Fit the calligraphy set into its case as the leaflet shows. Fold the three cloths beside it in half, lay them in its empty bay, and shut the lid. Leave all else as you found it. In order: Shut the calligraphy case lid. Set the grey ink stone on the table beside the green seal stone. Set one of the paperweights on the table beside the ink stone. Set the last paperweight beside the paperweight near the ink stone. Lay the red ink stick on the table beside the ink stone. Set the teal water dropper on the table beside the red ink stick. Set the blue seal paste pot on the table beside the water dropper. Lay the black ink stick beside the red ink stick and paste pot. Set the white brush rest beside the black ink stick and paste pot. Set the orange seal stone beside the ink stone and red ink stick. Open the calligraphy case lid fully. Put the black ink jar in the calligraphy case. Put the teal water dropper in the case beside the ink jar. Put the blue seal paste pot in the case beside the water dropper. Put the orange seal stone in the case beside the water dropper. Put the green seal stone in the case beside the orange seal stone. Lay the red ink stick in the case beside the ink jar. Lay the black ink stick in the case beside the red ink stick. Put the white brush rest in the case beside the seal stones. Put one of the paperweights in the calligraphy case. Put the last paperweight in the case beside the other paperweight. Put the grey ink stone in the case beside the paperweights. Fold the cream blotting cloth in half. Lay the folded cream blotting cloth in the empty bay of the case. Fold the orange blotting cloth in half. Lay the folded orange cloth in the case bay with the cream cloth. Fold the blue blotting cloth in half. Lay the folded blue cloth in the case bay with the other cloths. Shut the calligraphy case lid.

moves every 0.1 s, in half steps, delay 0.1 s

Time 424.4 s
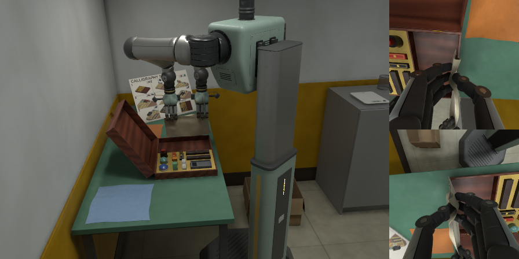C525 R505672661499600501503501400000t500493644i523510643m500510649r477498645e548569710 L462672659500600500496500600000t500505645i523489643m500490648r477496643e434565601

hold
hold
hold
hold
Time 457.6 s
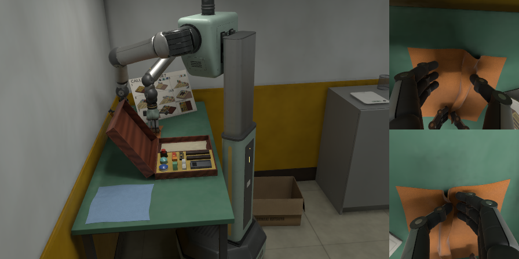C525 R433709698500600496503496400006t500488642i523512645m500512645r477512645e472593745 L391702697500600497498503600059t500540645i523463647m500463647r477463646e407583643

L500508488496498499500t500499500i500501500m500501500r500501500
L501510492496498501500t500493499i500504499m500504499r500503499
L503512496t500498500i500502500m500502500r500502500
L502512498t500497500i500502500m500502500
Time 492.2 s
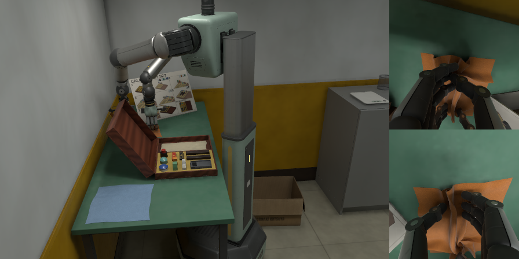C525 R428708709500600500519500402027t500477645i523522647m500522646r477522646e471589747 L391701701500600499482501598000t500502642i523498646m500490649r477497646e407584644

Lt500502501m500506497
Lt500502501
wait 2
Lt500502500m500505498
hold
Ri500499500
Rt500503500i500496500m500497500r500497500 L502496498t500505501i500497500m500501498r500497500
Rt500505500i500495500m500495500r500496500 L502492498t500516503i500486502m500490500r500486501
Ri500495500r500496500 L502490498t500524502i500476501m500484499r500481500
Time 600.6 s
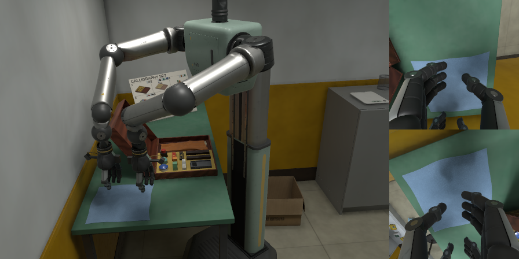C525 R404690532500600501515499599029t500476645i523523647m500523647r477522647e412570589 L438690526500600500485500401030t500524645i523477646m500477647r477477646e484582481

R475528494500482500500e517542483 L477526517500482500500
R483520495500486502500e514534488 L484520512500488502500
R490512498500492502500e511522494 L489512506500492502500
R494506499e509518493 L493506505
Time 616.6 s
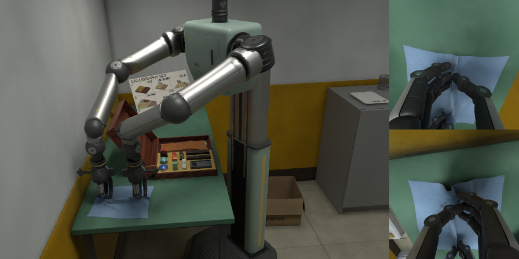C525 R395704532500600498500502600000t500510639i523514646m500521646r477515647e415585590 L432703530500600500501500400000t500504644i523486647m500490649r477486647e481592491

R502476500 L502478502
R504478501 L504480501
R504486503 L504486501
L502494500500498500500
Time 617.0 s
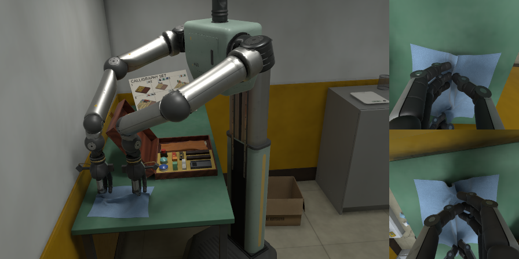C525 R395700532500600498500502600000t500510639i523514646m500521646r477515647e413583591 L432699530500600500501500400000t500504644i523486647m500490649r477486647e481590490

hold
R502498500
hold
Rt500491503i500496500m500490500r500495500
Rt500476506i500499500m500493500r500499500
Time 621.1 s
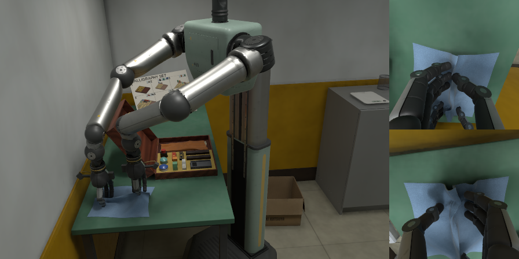C525 R395708531500600504500496600040t500470645i523528647m500528647r477528647e421590582 L432699530500600500502500400000t500504644i523486647m500490649r477486647e481590490

R504498501
R504498499
R505498497
R503498494
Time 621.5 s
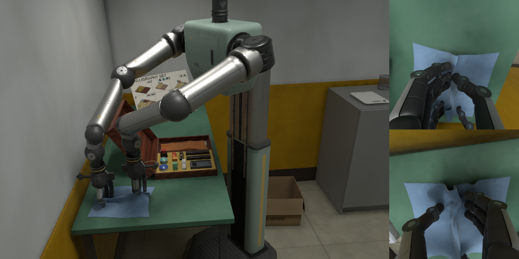C525 R395708531500600504500496600040t500470645i523528647m500528647r477528647e422591582 L432699530500600500502500400000t500504644i523486647m500490649r477486647e481590490

R503498494
R503496492
R503496492
R503498492
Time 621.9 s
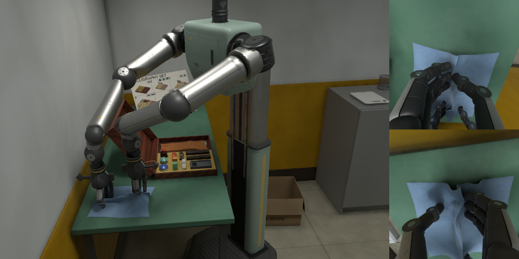C525 R395708529500600504500496600040t500470645i523528647m500528647r477528647e425591579 L432699530500600500502500400000t500504644i523486647m500490649r477486647e481590490

R505498495
R505498497
R502498498
hold
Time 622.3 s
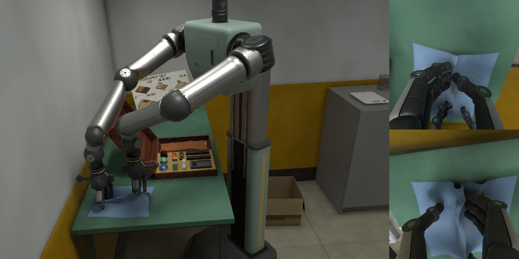C525 R395708527500600504500496600040t500471645i523528647m500528647r477528647e426592577 L432699530500600500502500400000t500504644i523486647m500490649r477486647e481590490

R504498501
hold
hold
hold
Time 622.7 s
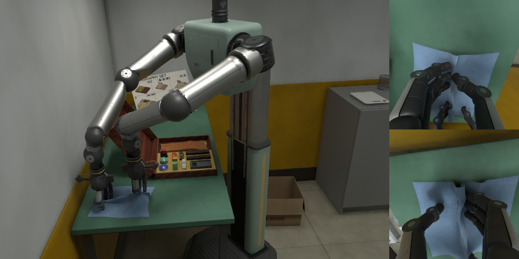C525 R395708527500600504500496600040t500470645i523528647m500528647r477528647e427592577 L432699530500600500502500400000t500504644i523486647m500490649r477486647e481590490

R503496507
R502492511498500500500
R501492516494500501500
R501492520492500501500
R500494522494500499500
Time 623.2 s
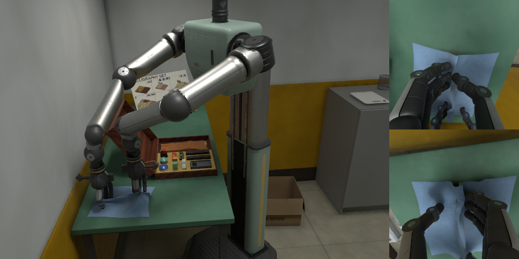C525 R395708529500600501500499600040t500470645i523528647m500528647r477528647e420590584 L432699529500600500502500400000t500504644i523486647m500490649r477486647e481590490

R503498521494500499500
R503500517
R502502512498500502500
R501502506
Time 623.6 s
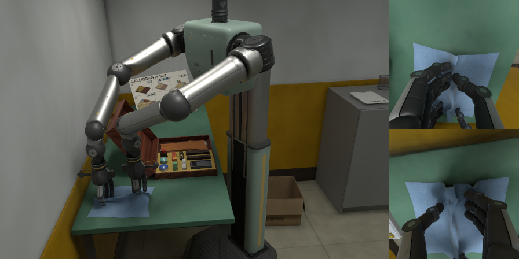C525 R395708532500600498500502600040t500470645i523528647m500528647r477528647e417589589 L432699530500600500502500400000t500504644i523486647m500490649r477486647e481590490

R504504503
hold
R504502501
hold
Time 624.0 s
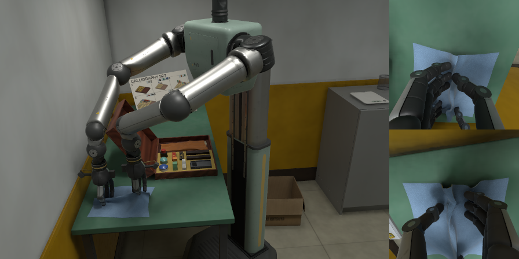C525 R395708533500600497500503600040t500470645i523528646m500528647r477528647e416589590 L432699530500600500502500400000t500504644i523486647m500490649r477486647e481590490

hold
R502502498
R503502496
R503502492498500500500
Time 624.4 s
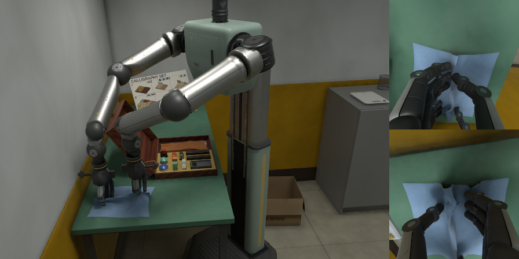C525 R395708533500600497500503600040t500470645i523528646m500528647r477528647e417589589 L432699530500600500502500400000t500504644i523486647m500490649r477486647e481590490

R504502490m500499499
R504502490r500499499
R504502488m500498499
R504502488m500499500r500496499
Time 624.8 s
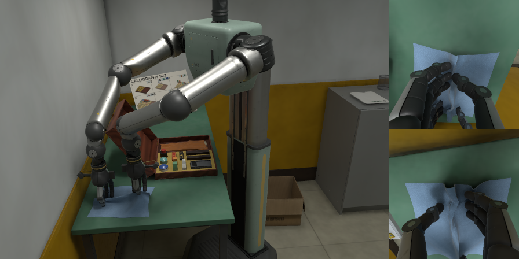C525 R395708531500600497500503600040t500470645i523529647m500528646r477532647e418590587 L432699530500600500502500400000t500504644i523486647m500490649r477486647e481590490

R506502489m500500501r500496500
R506502489r500498500
R504502488i500494500r500500501
R504502488i500492500
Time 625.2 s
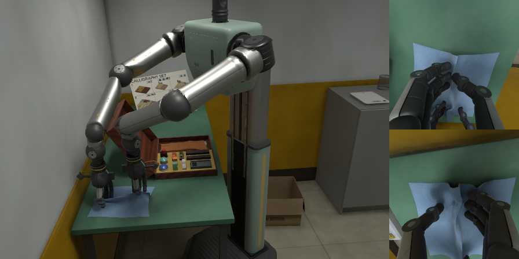C525 R395708529499600497500503600040t500470645i523533647m500528647r477528646e419590586 L432699530500600500502500400000t500504644i523486647m500490649r477486647e481590490

R506502489i500491499
R506502489i500489499
R506502491i500489499
Ri500494499r500498499
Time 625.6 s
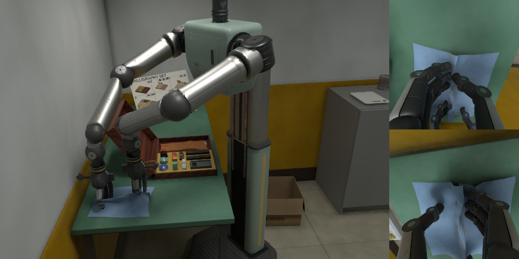C525 R395708527500600497500503600040t500470645i523527647m500528647r477531647e421591583 L432699530500600500502500400000t500504644i523486647m500490649r477486647e481590490

R505502497i500501500m500499499r500496499
Ri500504500r500495499
hold
Rr500496500
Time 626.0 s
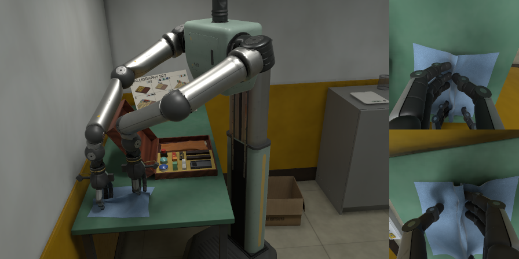C525 R395708527500600497500503600041t500470645i523525646m500529646r477529646e421591583 L432699530500600500502500400000t500504644i523486647m500490649r477486647e481590490

Ri500503501m500498500
Rt500502500i500500501r500497500
R504498501502500500500t500506500i500496500m500496500r500495500
R504498503506500499500i500495500m500496500r500491500
R503498505508500499500t500506500i500495500m500496501r500495500
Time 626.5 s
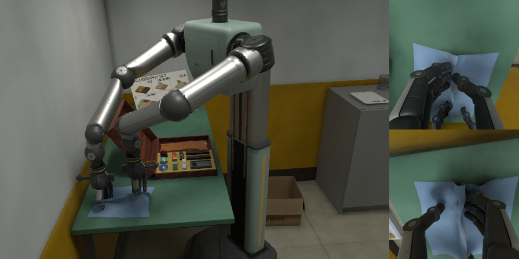C525 R395708527500600499499501600035t500473645i523525647m500526646r477527647e422591582 L432699530500600500502500400000t500504644i523486647m500490649r477486647e481590490

R503496505508500501500t500506500i500495500m500496501r500495500
R503496507508500501500i500496500m500495500r500496500
R503498509506500501500t500504499i500498500m500498500r500498500
R503498509504500501500t500511496i500494498m500494498r500494498
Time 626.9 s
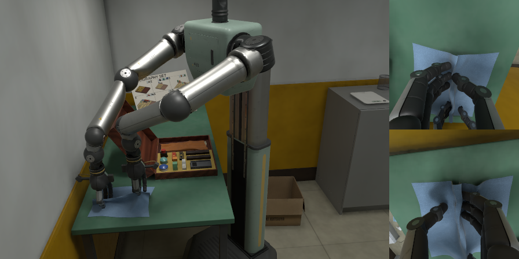C525 R395708527500600505499495600025t500479645i523520647m500521647r477520647e426592578 L432699530500600500502500400000t500504644i523486647m500490649r477486647e481590490

R504500511504500501500t500516494i500492498m500492498r500492498
R503500509t500511496i500494498m500494498r500494498
R503498507t500494502i500503501m500501501r500502501
R503498509
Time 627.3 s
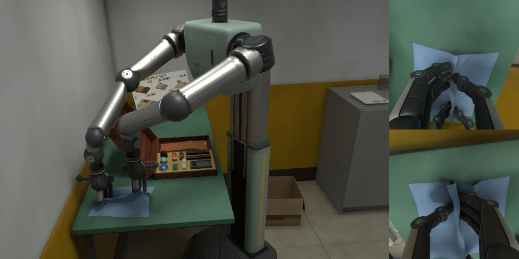C525 R395709529500600507499493600006t500491641i523513645m500515645r477514645e428593576 L432699530500600500502500400000t500504644i523486647m500490649r477486647e481590490

R502498511
Rt500494502i500502501r500502501
Rt500495502m500501500
R504498503t500495502i500503500m500504500r500503500
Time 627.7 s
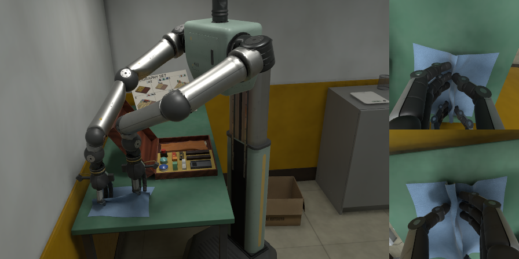C525 R395709530500600507499493600017t500483644i523518647m500518646r477518647e426592578 L432699530500600500502500400000t500504644i523486647m500490649r477486647e481590490

Ri500509501m500509501r500509501
Ri500510501m500510501r500510501
Ri500510501m500510501r500510501
Ri500509500m500509500r500509500
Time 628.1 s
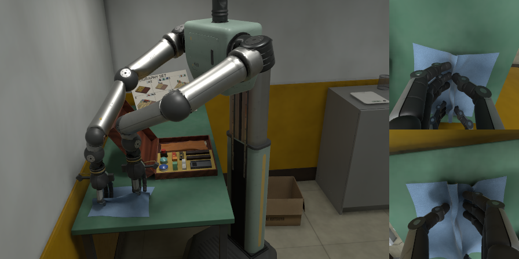C525 R395709530500600507499493600026t500482644i523526647m500526647r477526647e426592578 L432699530500600500502500400000t500504644i523486647m500490649r477486647e481590490

Ri500509500m500509500r500509500
Ri500509500m500509500r500509500
Ri500509499m500509499r500509499
Ri500509499m500509499r500509499
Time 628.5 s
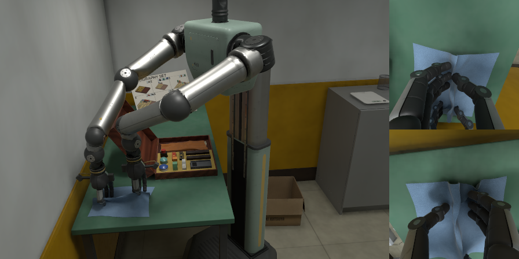C525 R395709530500600507499493600037t500482644i523536647m500537647r477537647e426592578 L432699530500600500502500400000t500504644i523486647m500490649r477486647e481590490

hold
hold
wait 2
R502498500
Re515520494
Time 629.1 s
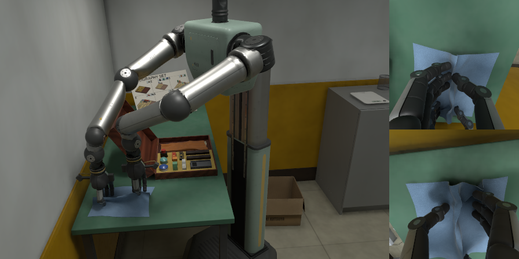C525 R395709530500600507499493600044t500482644i523544646m500544646r477544646e426592578 L432699530500600500502500400000t500504644i523486647m500490649r477486647e481590490

Re519526497
R505500505e519524497
Re521522495
Re521520493
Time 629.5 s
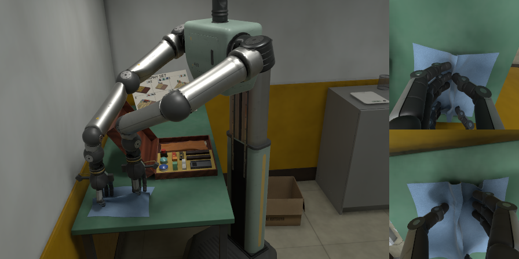C525 R395708529500600506499494600045t500481645i523544646m500544646r477544646e428596578 L432699530500600500502500400000t500504644i523486647m500490649r477486647e481590490

Re519518493
hold
R507500505e515514494
Re515516496
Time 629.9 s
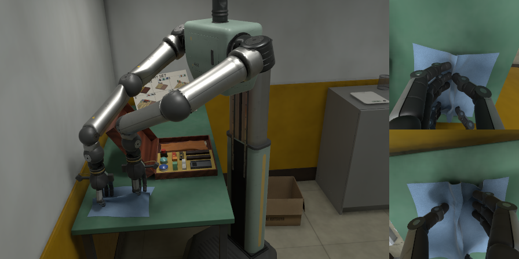C525 R395708529500600506499494600045t500481645i523544646m500544646r477544646e429599578 L432699530500600500502500400000t500504644i523486647m500490649r477486647e481590490

R507500507
Re508512501
hold
Re503514507
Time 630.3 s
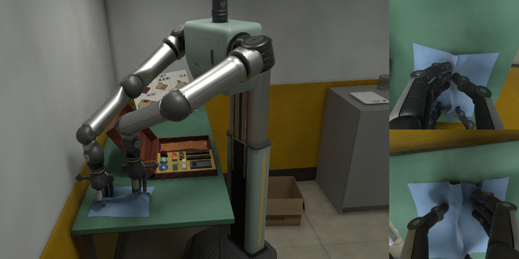C525 R395708529500600506500494600046t500480645i523544646m500544646r477544646e430602580 L432699530500600500502500400000t500504644i523486647m500490649r477486647e481590490

R507502505e502518511
Re504518511
Re507516509
Re507518509
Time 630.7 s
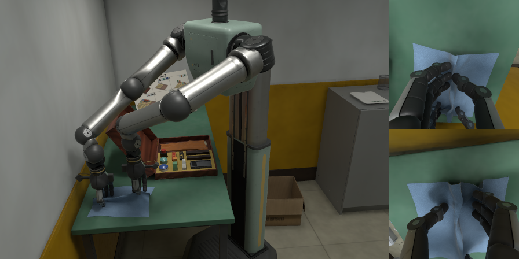C525 R394708529499600506499494600047t500480645i523544646m500544646r477544646e429605583 L432699530500600500502500400000t500504644i523486647m500490649r477486647e481590490

Re509520509
Re511522510
hold
R508504503
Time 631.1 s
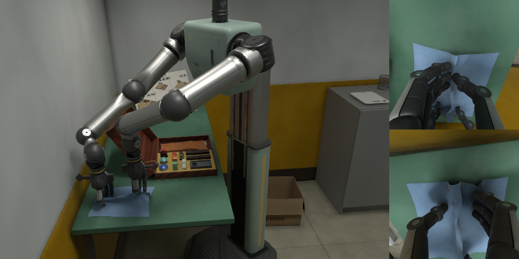C525 R394708530499600506500494600047t500479645i523544646m500544646r477544646e430610587 L432699530500600500502500400000t500504644i523486647m500490649r477486647e481590490

R508504501
R508504499502500498500
R509504497
R509502495
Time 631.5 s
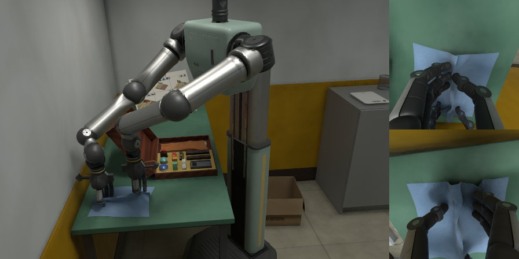C525 R394708529500600507500493600046t500480645i523544646m500544646r477544646e431610587 L432699530500600500502500400000t500504644i523486647m500490649r477486647e481590490

R509502493
R508502491
R508502491
R508500489
